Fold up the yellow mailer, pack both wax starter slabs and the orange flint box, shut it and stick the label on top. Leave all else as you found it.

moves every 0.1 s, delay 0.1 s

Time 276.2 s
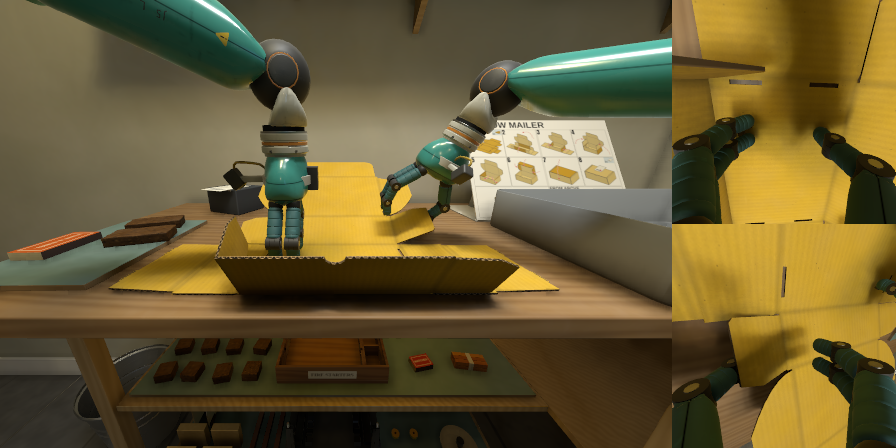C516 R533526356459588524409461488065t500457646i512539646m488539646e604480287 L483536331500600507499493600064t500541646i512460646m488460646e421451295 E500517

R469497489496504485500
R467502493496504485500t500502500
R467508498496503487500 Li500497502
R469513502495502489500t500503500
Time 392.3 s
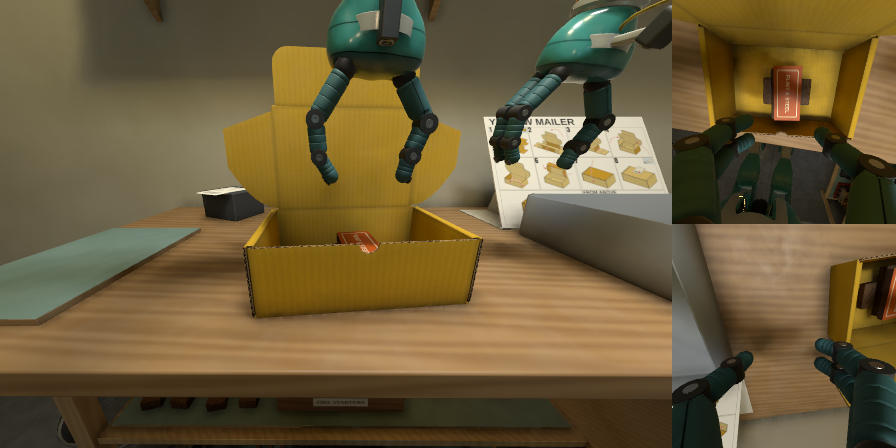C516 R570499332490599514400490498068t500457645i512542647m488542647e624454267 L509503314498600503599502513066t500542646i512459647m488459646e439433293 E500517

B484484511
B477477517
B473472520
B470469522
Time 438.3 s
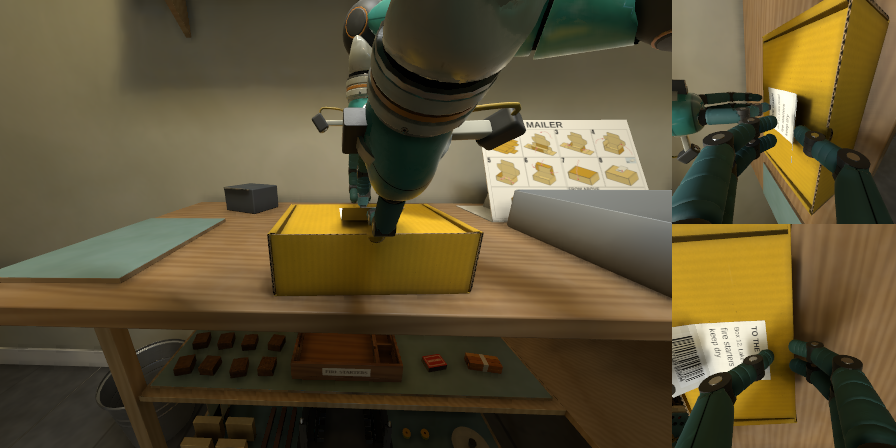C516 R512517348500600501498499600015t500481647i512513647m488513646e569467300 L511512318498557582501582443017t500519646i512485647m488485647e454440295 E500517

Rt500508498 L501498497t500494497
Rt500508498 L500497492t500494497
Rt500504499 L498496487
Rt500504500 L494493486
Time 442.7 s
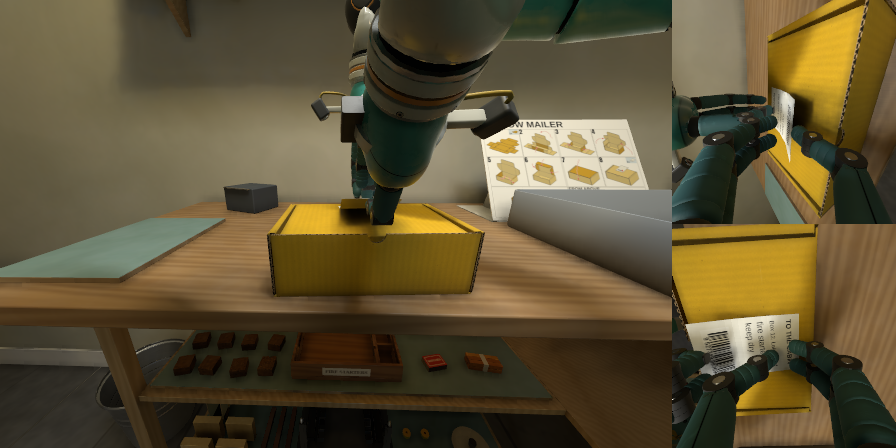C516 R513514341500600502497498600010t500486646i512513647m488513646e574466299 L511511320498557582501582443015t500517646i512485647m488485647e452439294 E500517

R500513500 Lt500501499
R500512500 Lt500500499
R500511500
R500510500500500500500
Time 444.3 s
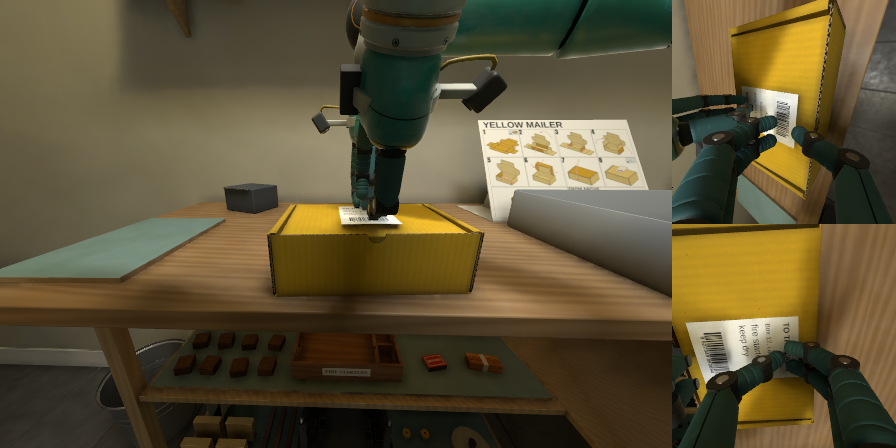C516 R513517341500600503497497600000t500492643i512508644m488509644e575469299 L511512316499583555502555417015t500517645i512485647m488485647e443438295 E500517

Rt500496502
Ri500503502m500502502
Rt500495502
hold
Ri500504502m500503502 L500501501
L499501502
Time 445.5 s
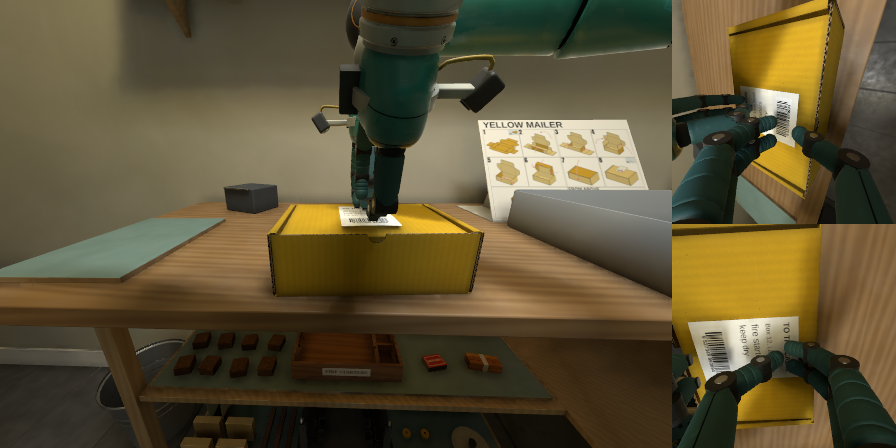C516 R513517341500600503497497600001t500491643i512508645m488509645e575469299 L511512316499584555502555416015t500517645i512485647m488485647e441437295 E500517

R501502498t500491503i500509502m500508502 L465477496498501498500e457482489
R501497498t500483503i500516502m500515502 L455479501496501496500e440490486
R501493498t500480502i500520502m500519502 L449482506495501494500e431497481
R501491498t500485500i500515500m500515500e500496500 L447486508494502494500e430500473
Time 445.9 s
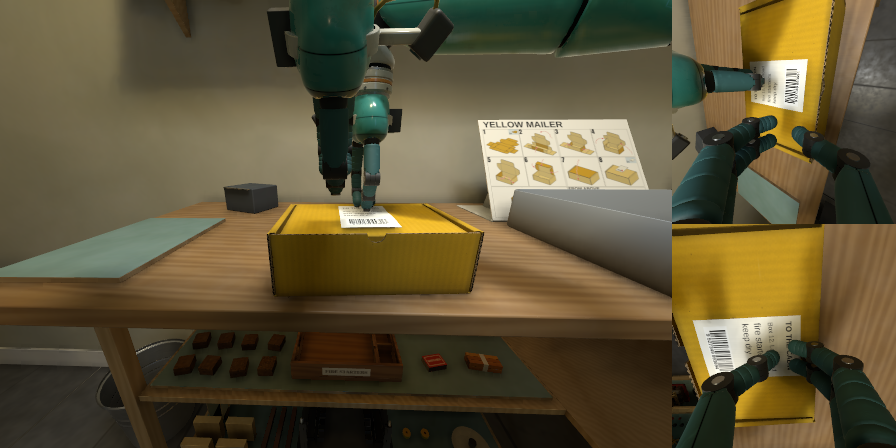C516 R513517341500600502497498600016t500483645i512516646m488516646e575468299 L497503315502585552503552415015t500517645i512485647m488485647e425433290 E500517

R503493497e504497500 L447487509494502494500e433502466
R504497496 L449489509494502494500
R504497496 L457489509495502495500
R504499495 L467492507497501497500
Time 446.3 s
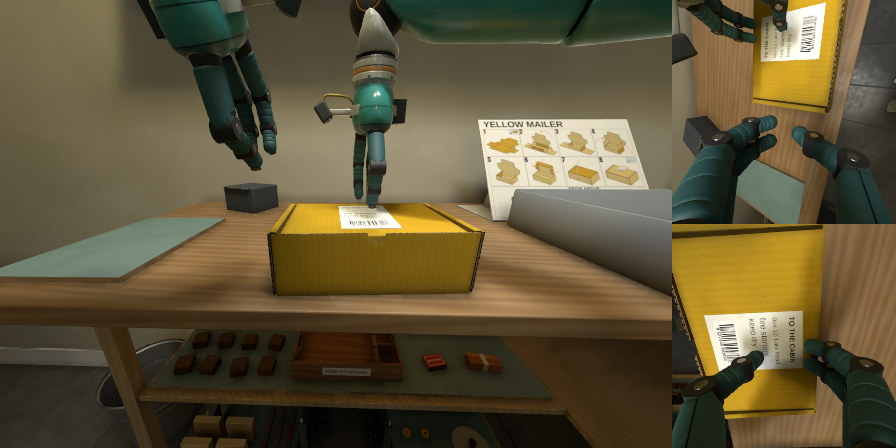C516 R514514339500600502497498600044t500469645i512530646m488530646e577466299 L475497318512588545505545411015t500517645i512485647m488485647e396434276 E500517

R505501495 L482496503498500498500
R505501495 L495499501
R504504493
R502509492
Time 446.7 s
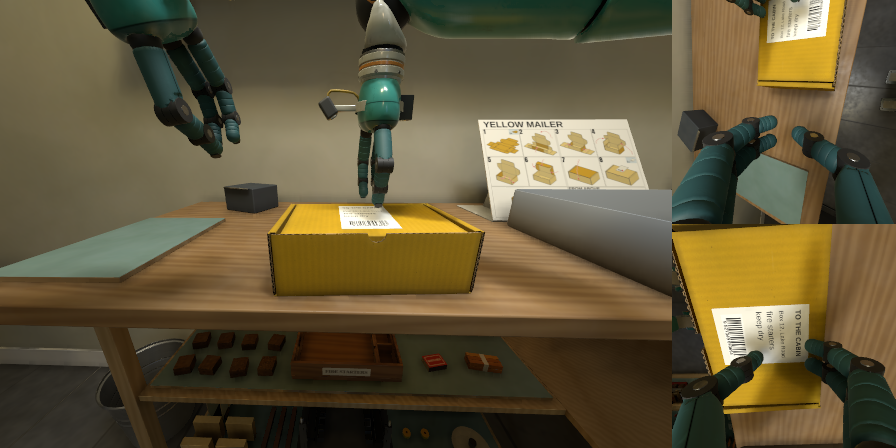C516 R516513337500600502497498600045t500468645i512531646m488531646e580467298 L466495320516589542506542409015t500517645i512485647m488485647e387435269 E500517

R501513494
R500515497
R500511499
R500507498m500500501
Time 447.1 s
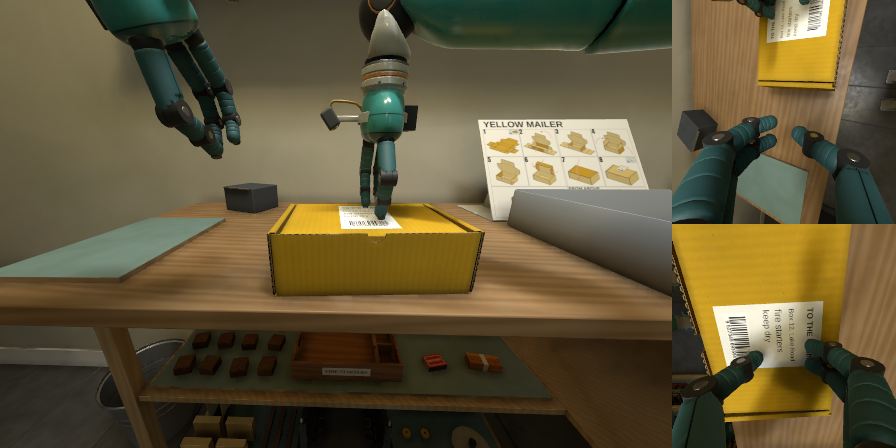C516 R516517335500600503497497600045t500469645i512530646m488531646e581469298 L466495320516589542506542409015t500517645i512485647m488485647e387435269 E500517

R500502496i500500501
R500496493t500499501i500499501
R501496486
R501499481
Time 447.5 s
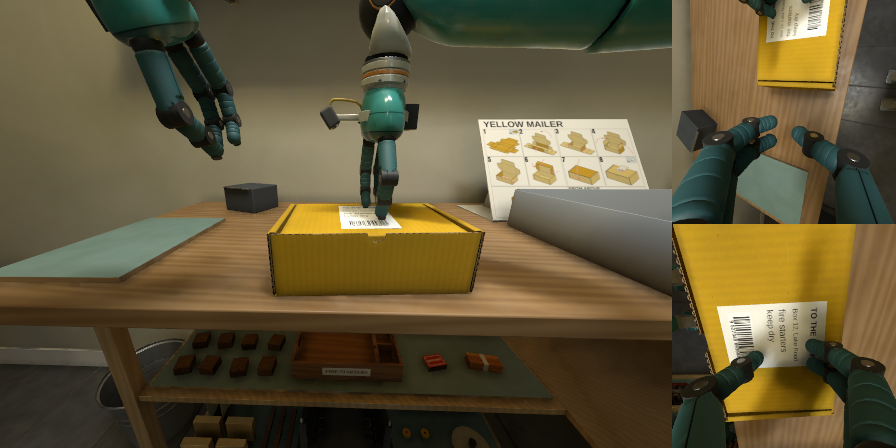C516 R516516333500600502497498600046t500468645i512531647m488532647e582469298 L466495320516589542506542409015t500517645i512485647m488485647e387435269 E500517

R500507485
R500511494
R500509499
R499508499
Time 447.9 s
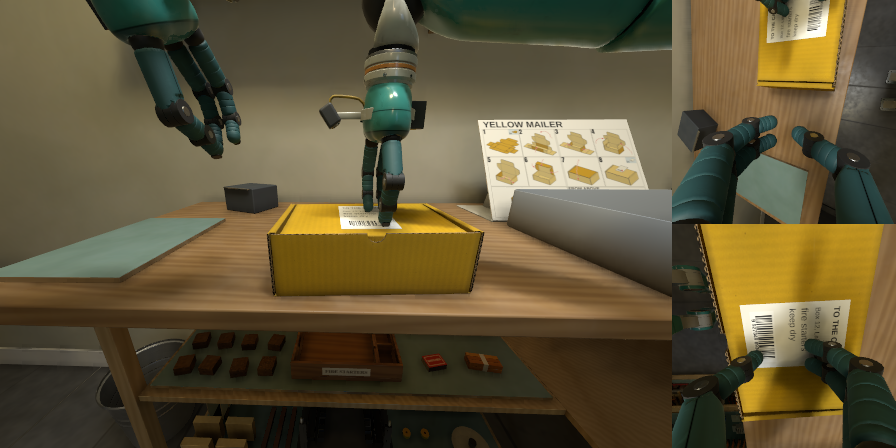C516 R516517328499600503497497600046t500468646i512531647m488531647e584470297 L466495320516589542506542409015t500517645i512485647m488485647e387435269 E500517

R496502499
R490496499m500499500 L500500501
R480495500
R475498500
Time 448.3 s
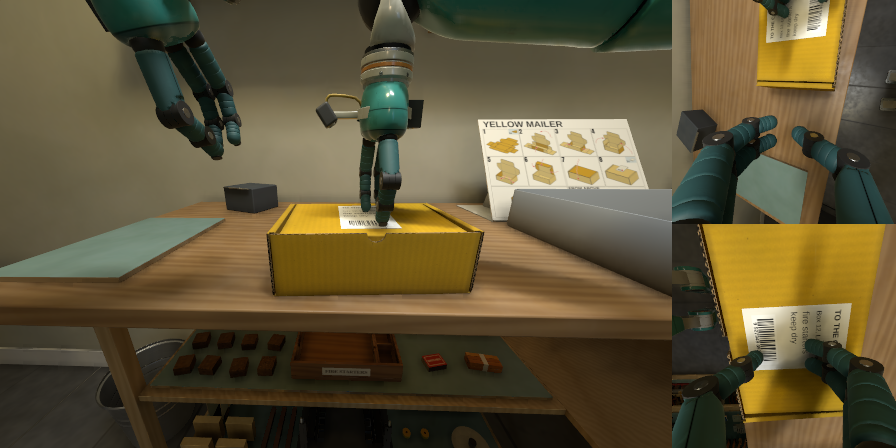C516 R514516327500600502497498600045t500468646i512530647m488531647e580469298 L466495320516589542506542409015t500517645i512485647m488485647e387435269 E500517

R482506499
R492512500
R498509501
Ri500501500
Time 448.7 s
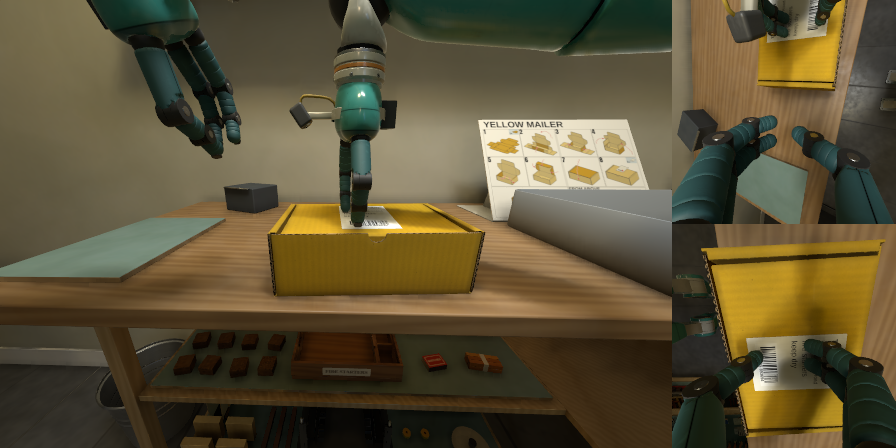C516 R507517328500600503498497600045t500468646i512529646m488530646e576470299 L466495320516589542506542409015t500517645i512485647m488485647e387435269 E500517

R499502503
R499496506m500501501
R499495514i500502501
R499498519m500501500e492493501
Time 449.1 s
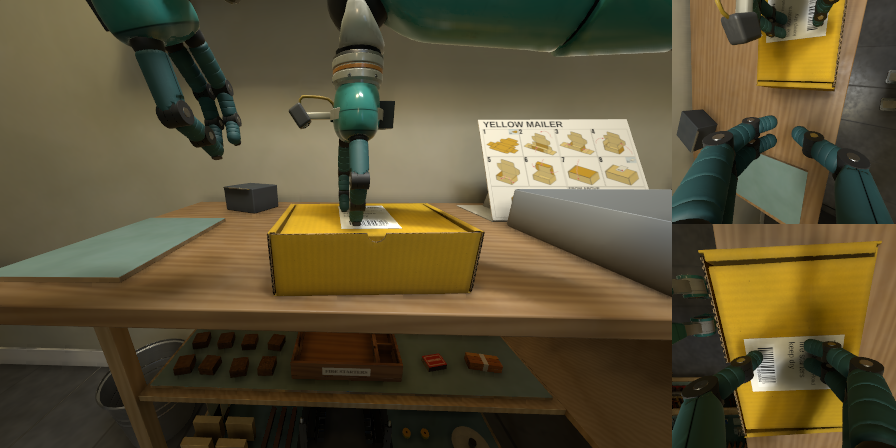C516 R507517329500600502497498600045t500468646i512530646m488530647e575470299 L466495320516589542506542409015t500517645i512485647m488485647e387435269 E500517

R500506514
R500511507i500499500
hold
R501507500
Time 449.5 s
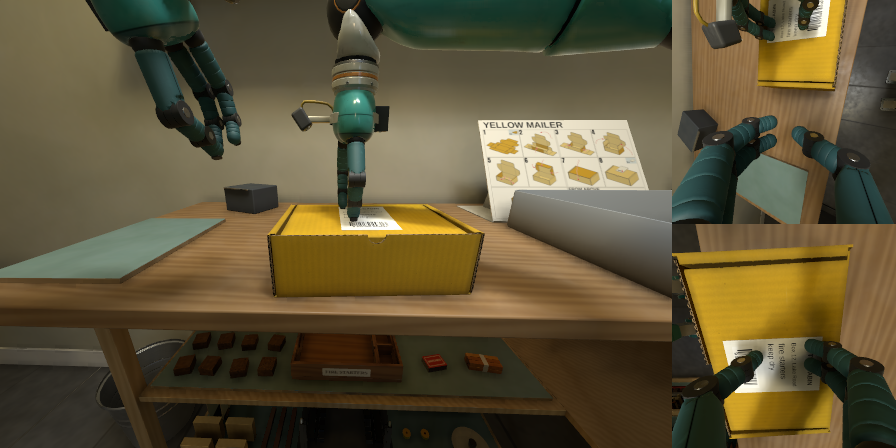C516 R507517334499600502497498600045t500468646i512530646m488529646e573469300 L466495320516589542506542409015t500517645i512485647m488485647e387436269 E500517

R502499500
R506489499
R515476498i500501500
R524468496500500501500
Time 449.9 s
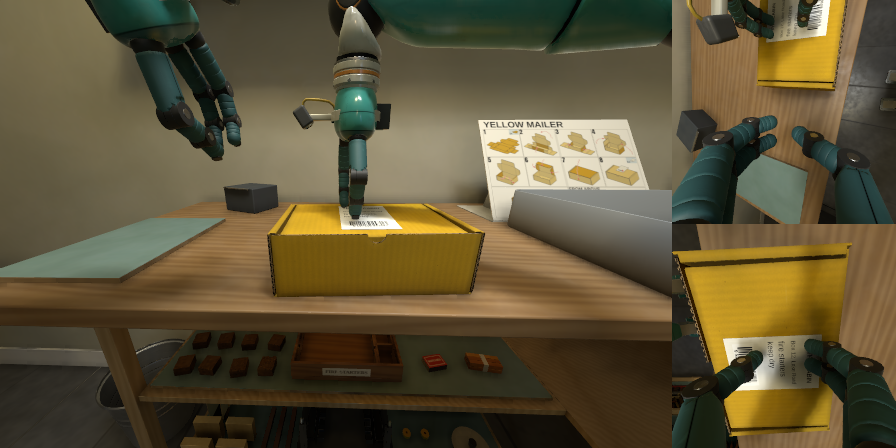C516 R509514334500600502497498600045t500468646i512530647m488530646e575466299 L466495320516589542506542409015t500517645i512485647m488485647e387435269 E500517

R533470496500500503500
R540475497500500505500
R543479498499500506500
R543480497499500506500
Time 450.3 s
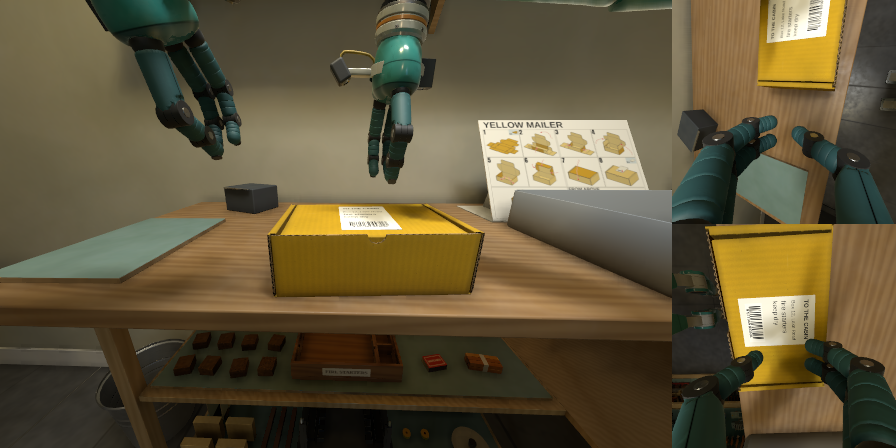C516 R521503333495600503498497600046t500468646i512531647m488531646e587463296 L466495320516589542506542409015t500517645i512485647m488485647e387435269 E500517

R543479497499500506500
R541480498499500506500e536492479
R534484498500500505500
R525488498500499504500
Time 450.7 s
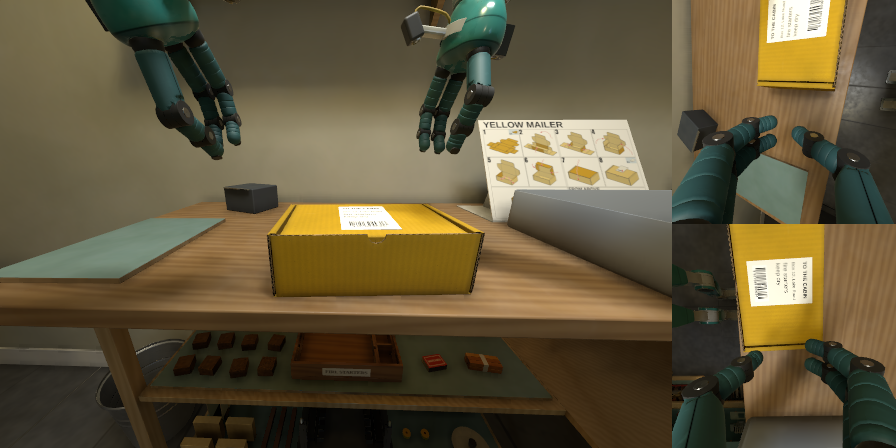C516 R539494332486599502498498600046t500468646i512531647m488531646e603461288 L466495320516589542506542409015t500517645i512485647m488485647e387435269 E500517

R513493499
hold
hold
hold
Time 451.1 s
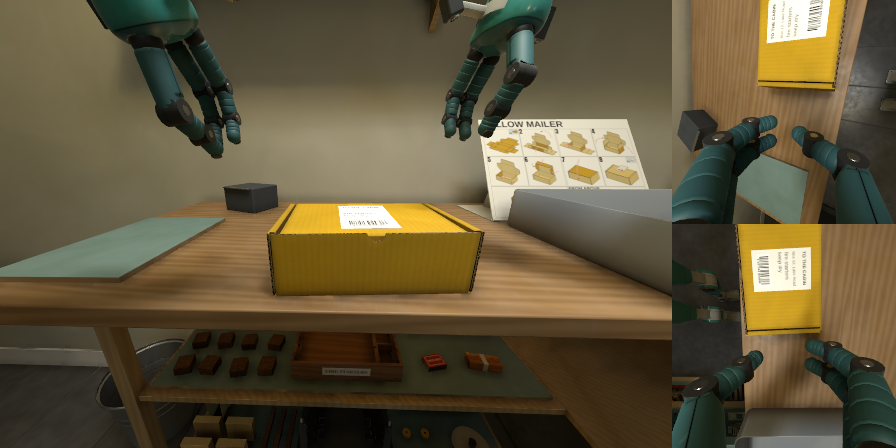C516 R546490332482598502497498600046t500468646i512531647m488531646e608459284 L466495320516589542506542409015t500517645i512485647m488485647e387435269 E500517

hold
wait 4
L500500499
hold
L500500500
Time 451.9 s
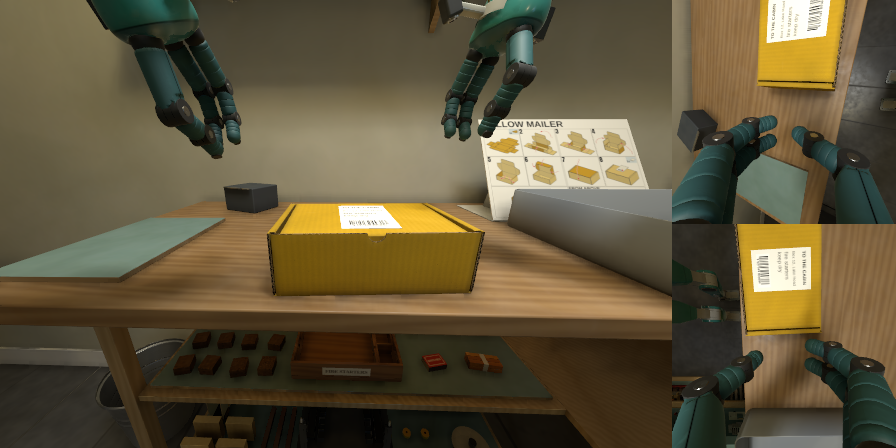C516 R546490332482598502497498600046t500468646i512531647m488531646e608459284 L466495319516589542506542409015t500517645i512485647m488485647e387435269 E500517

hold
hold
hold
hold
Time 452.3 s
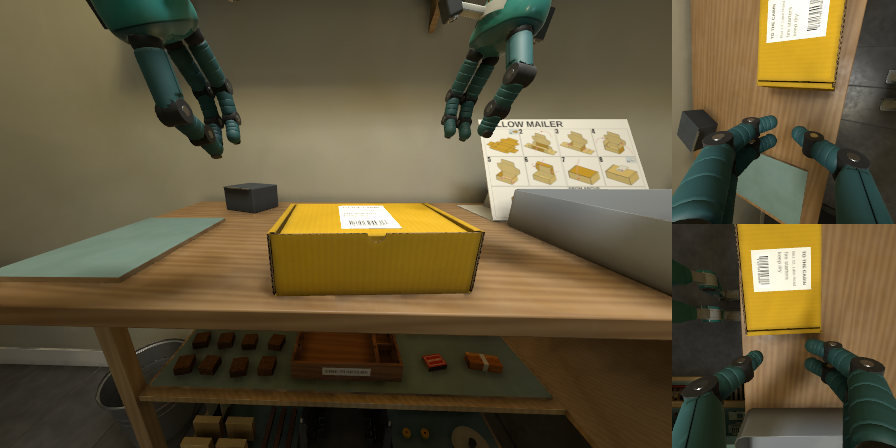C516 R546490332482598502497498600046t500468646i512531647m488531646e608459284 L466495319516589542506542409015t500517645i512485647m488485647e387435269 E500517

hold
hold
hold
hold
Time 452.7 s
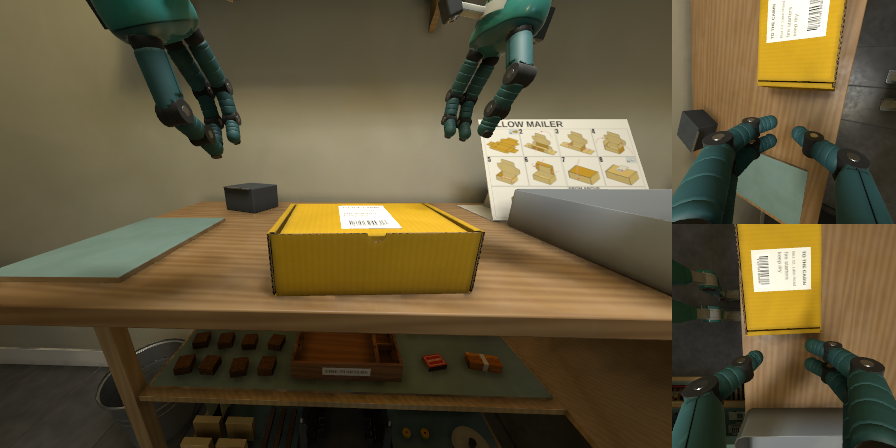C516 R546490332482598502497498600046t500468646i512531647m488531646e608459284 L466495319516589542506542409015t500517645i512485647m488485647e387435269 E500517

done
